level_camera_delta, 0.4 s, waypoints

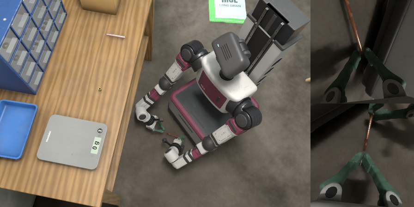R 93 1692 497, 62 74 -26, -39 1 -92, 1. L 218 1680 434, 39 68 63, 12 -71 69, 11. Camera 1722, 3 93 37, 100 -3 0

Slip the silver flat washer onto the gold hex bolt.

R498491501500500500499 L500500500500500500489
